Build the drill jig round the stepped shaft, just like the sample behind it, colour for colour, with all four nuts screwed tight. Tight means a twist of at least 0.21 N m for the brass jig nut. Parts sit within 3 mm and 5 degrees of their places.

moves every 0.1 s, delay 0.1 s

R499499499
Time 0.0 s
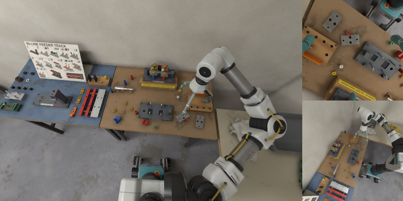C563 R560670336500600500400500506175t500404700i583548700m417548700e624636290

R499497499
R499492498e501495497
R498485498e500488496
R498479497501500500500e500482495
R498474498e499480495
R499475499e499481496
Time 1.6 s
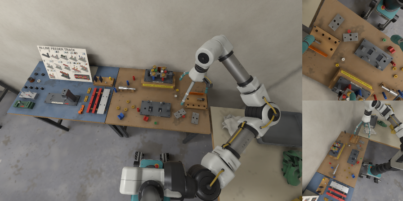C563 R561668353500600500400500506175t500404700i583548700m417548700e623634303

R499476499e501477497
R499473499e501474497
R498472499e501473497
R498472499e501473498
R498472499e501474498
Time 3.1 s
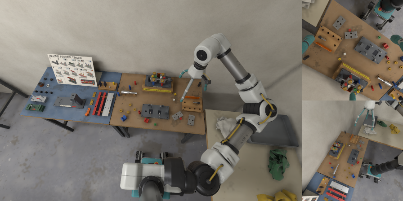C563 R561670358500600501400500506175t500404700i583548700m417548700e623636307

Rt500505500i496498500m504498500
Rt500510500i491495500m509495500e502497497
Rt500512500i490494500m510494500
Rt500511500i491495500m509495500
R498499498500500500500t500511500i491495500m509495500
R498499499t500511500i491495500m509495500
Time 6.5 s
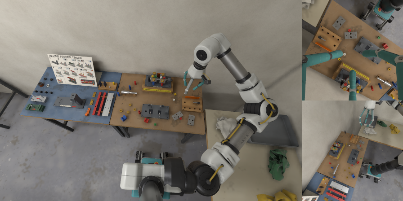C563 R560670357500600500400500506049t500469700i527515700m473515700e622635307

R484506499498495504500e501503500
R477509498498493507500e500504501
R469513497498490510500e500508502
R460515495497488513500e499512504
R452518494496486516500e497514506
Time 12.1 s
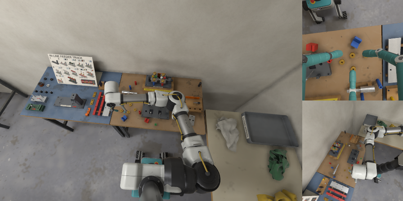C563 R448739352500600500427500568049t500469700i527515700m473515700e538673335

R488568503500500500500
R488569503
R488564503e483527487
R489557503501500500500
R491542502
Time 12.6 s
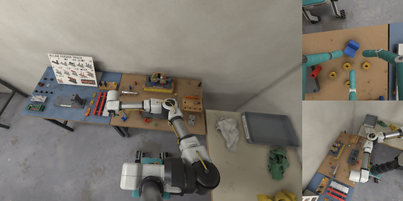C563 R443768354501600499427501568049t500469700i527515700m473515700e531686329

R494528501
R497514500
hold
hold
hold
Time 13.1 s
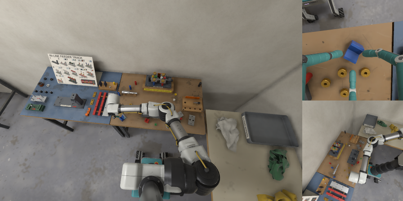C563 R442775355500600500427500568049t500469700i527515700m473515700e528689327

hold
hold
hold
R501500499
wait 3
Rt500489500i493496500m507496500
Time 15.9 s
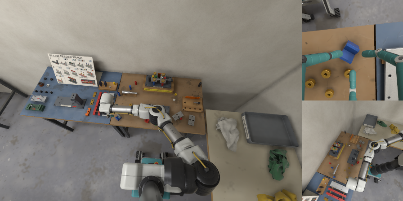C563 R430775356500600500426500567049t500468699i527515699m473515699e514688322

hold
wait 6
R501498499
R501498499500501500500 B501499502
R502498500 B502497505
R503499500500502500500 B504496508
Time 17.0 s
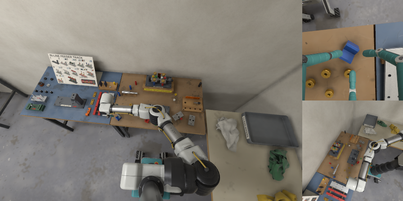C563 R430775357501600500426500568050t500469700i527516700m473515699e515688322

R506499501500502500500 B505495511
R507499501500503500500 B506494514
R507499501500504500500 B506493516
R508499501500505500500 B508492517
R509499501500505500500 B509491519
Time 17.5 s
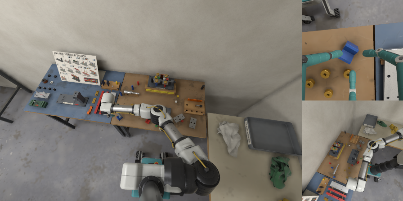C563 R433775357501600500430500571050t500469700i527516700m473515699e517689323

R510499502500505500500 B509490521
R510499501500505501500 B509490522
R510498501500505500500 B510490523
R510499501500506500500 B511489524
R510499501500506500500 B511489524
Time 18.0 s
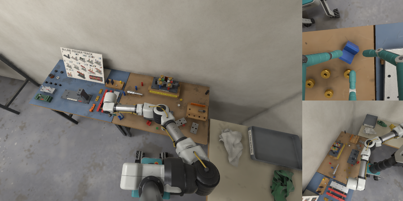C563 R436775358500600500435500576050t500469700i527516700m473515699e521690324

R511499501500506500500 B510489523
R511499501500506500500 B510489523
R509499500500505500500 B510490523
R509499500500505500500 B510490522
R508499500500505500500 B509491520
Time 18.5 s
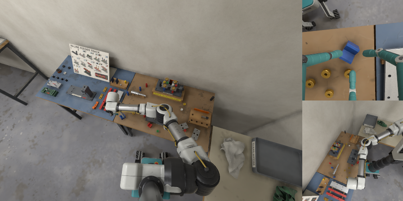C563 R440775359500600500442500582050t500469700i527516700m473515699e525691325

R507499500500505500500 B508491518
R507499500500504500500 B507493516
R506499500500503500500 B506493514
R505499500500503500500 B505495512
R503499499 B504496510
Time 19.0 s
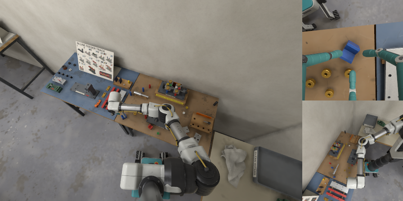C563 R443775359500600500447500585050t500469700i527516700m473515699e528692326

R502499499500502500500 B503497507
hold
R501499499
hold
hold
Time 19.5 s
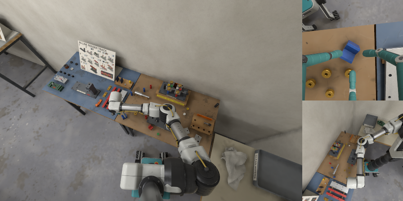C563 R444775359500600500449500586050t500469700i527516700m473515699e529692326

hold
R498500500
R496500500
R494501500
R494501500
hold
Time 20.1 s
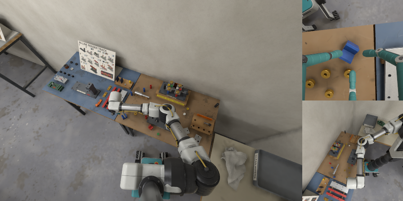C563 R443775359500600500449500586050t500469700i527516700m473515699e528692326

R498499500
hold
hold
hold
Rt500489500i492495500m508496500
hold
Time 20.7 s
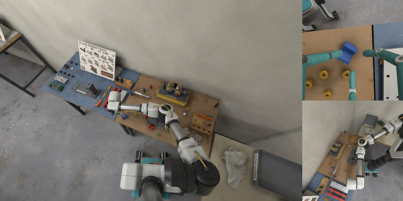C563 R442775360500600500449500586049t500466700i526515700m474515700e527692326

hold
hold
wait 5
R500504499
R500510499
R500518498
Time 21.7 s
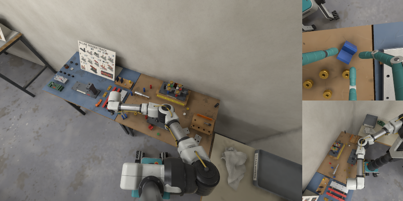C563 R442776360500600500449500586045t500458700i519511700m481511699e527693325

R500524499
R500523499
R500518499
R500510499
hold
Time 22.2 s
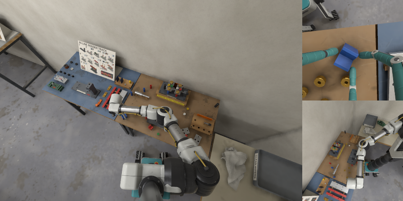C563 R443785360500600500449500586045t500458700i519511700m481511699e525696323

hold
hold
hold
Rt500511500i492496500m508495500
hold
hold
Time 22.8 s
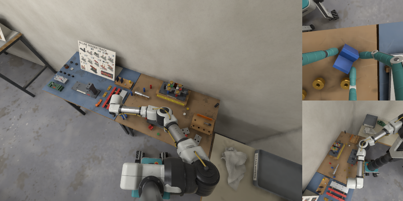C563 R443786360500600500449500586035t500463700i515509700m485509700e525697323

Rt500509499i496497500m504497500
Rt500512498i495495499m505495499
Rt500515497i494493498m506494498
Rt500517496i494491497m507492497
Rt500518496i494489496m507490496
Ri494488495m507488495
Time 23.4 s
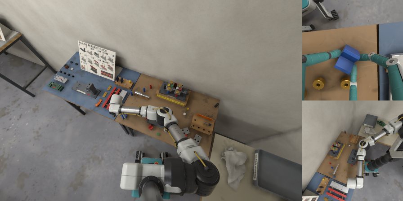C563 R443786360500600500449500586028t500467700i512508700m489508699e525697323

hold
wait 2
R502492498
R506483498501498500500
R520468497501495500500
R535454495500491500500e547483521
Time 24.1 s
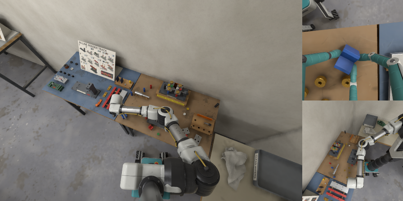C563 R445782359500600500447500585028t500467700i512508699m489508699e530696324

R553443493500487500500e565478524
R565439491499484500500e574474522
R573446490499483500500
R575457489499482499500
R575473489499482499500
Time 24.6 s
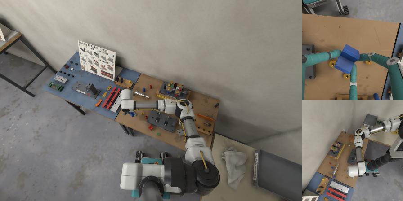C563 R471760356499600501430499571028t500467700i512508699m489508699e561687332

R574485489499482499500
R574494489499482499500e571490487
R573497489499482499500e569488483
R568498490499483499500
R560499491499484499500
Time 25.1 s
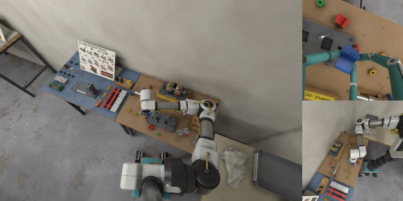C563 R502756352499600501413499550028t500467700i512508699m489508699e591683326

R545504493499488499500
R529511495500492499500
R513524497
R504535498
R500543499499500499500
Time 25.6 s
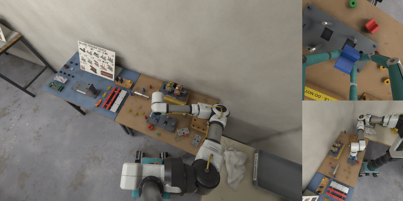C563 R515764350499600500408499539028t500467700i512508699m489508699e601684320

R499544498
R499535499
R499525499
R499512499
hold
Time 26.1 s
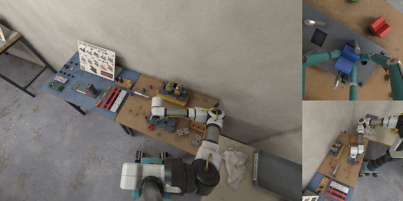C563 R515779350500600499408500539028t500467700i512508699m489508699e599692318

hold
hold
R499499499504500500500
R499500499506501501500e508500495
R499501499506501502500
R499500499
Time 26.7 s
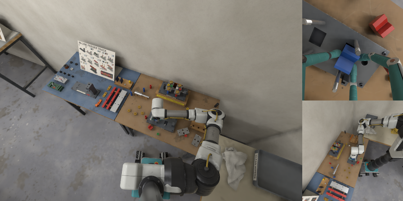C563 R515779350499600504408498540028t500467700i512508699m489508699e601692316

R499500499502500500500
R499500499501500500500
R499500498
R500500497
hold
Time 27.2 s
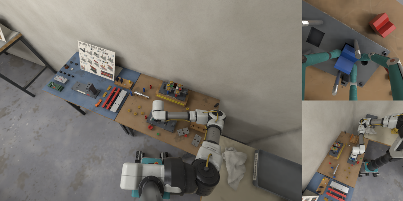C563 R515780350498600506408496540028t500467700i512508699m489508699e601693315

R500499498
R499499499499500499500
R498500499498500498500
R498501500496500498500
R498501501496500498500
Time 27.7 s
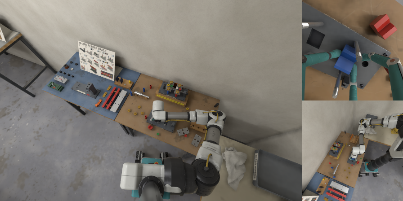C563 R515781350499600505408497540028t500467700i512508699m489508699e600693316

R498500501497500498500
hold
R499497499
hold
hold
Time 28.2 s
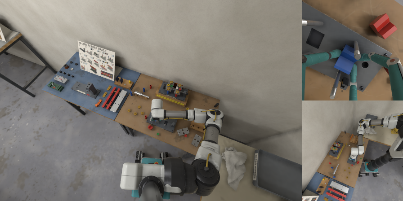C563 R515782350501600501408500540028t500467700i512508699m489508699e599693317

R499500499499500500500
R499502500499500499500
hold
R499500499
hold
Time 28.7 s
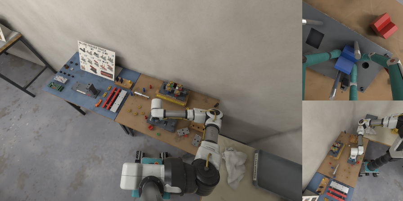C563 R515783350501600501408501540028t500467700i512508699m489508699e598693318

hold
Rt500488500i509505500m491505500
Rt500487500i508504499m493504499
Rt500486501i507504499m493504499
R499500499t500496500i506503500m494503500
Rt500503500i502501501m497501501
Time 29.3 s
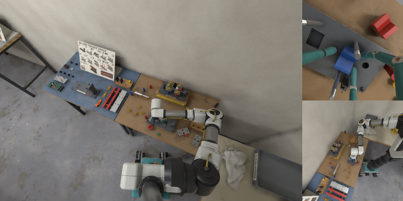C563 R515783350501600501408501540050t500453700i520513698m481513698e598693318

Rt500505499i501500501m498500501
Ri499499501m500499501
Ri499498502
Ri498498502
Rm501499500
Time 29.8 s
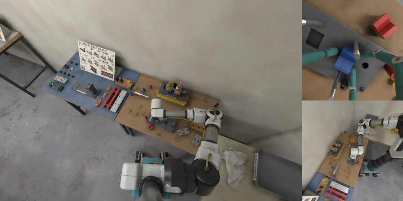C563 R515782350501600501408501540048t500458699i521512700m479513700e598693318

hold
Ri499499499
Ri499499498
R500500499i500500497
R500493499i501501498
R499483499i502501500m499500500
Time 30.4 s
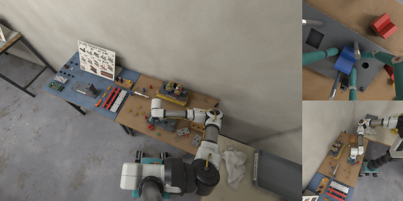C563 R515782350501600500408501540047t500458699i520512698m480512700e598693318

R499465500i501501501
R499451500i500500502
R502445500i500500501e510472507
R506448500
R519462503
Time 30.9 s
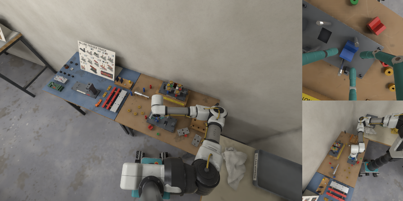C563 R516764350501600501408501540048t500458699i521512699m479512700e601684320

R536476508
R556489512499500500500
R570495515
R578498517
R580499517e546483461
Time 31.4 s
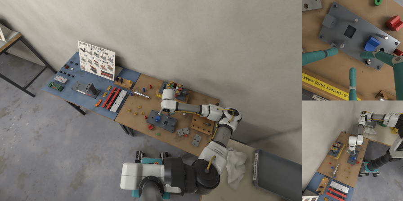C563 R539758356501600500408501540048t500458699i521512699m479512700e618677310

R581499517e542481461
R581499518
R581499518
R581498518
R581499518
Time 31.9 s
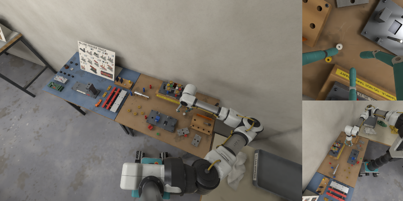C563 R574758364501600500408501540048t500458699i521512699m479512700e632671294

R581500517500500500500
R581503517e514492478
R580505518e510492484
R581509518e506494490
R581511518
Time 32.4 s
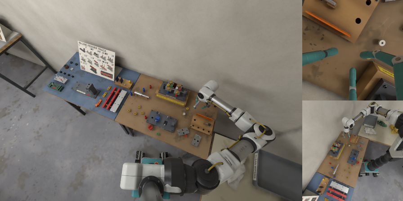C563 R610760372500600500408500540048t500458699i521512699m479512700e637667286

R581513517
R580512517
R577512516
R570510515
R554507511501500499500
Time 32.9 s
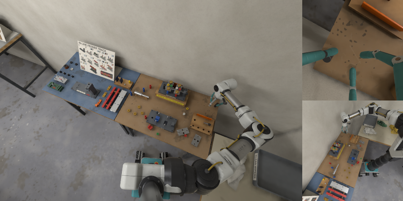C563 R644766379499600499408500540048t500458699i521512699m479512700e634669290

R537504508
R519501503
hold
hold
hold
